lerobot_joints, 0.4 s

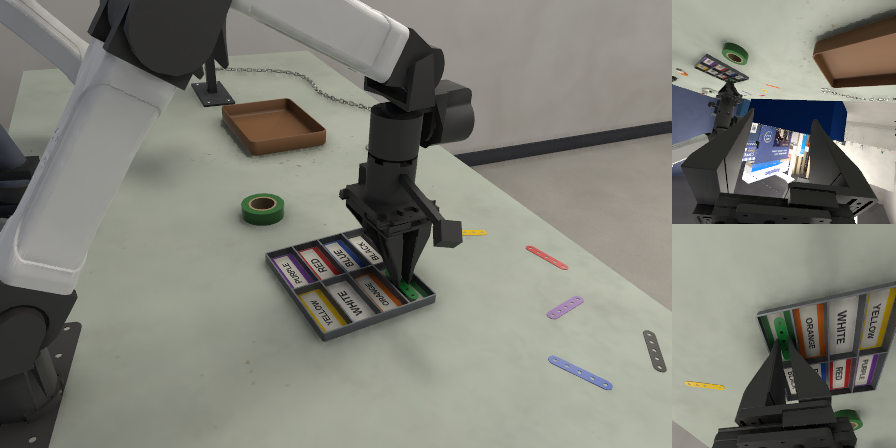R joints 20 35 83 63 90 -86, 459 -201 817, -1 -1 -100, -96 -27 1, 12. L joints 21 -51 136 44 80 -4, 249 200 963, 65 -43 -63, 51 86 -5, 75. Camera 263 -690 1210, 19 83 -53, 98 -20 3
{"right_j1.pos": 20.3, "right_j2.pos": 34.5, "right_j3.pos": 83.3, "right_j4.pos": 62.7, "right_j5.pos": 90.4, "right_j6.pos": -85.6, "right_grip.pos": 15, "left_j1.pos": 21.0, "left_j2.pos": -51.0, "left_j3.pos": 136.1, "left_j4.pos": 44.5, "left_j5.pos": 80.3, "left_j6.pos": -3.9, "left_grip.pos": 100}

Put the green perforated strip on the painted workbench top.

{"right_j1.pos": 20.3, "right_j2.pos": 34.3, "right_j3.pos": 78.4, "right_j4.pos": 68.2, "right_j5.pos": 90.4, "right_j6.pos": -85.6, "right_grip.pos": 10, "left_j1.pos": 21.0, "left_j2.pos": -51.0, "left_j3.pos": 136.1, "left_j4.pos": 44.5, "left_j5.pos": 80.3, "left_j6.pos": -3.9, "left_grip.pos": 100}
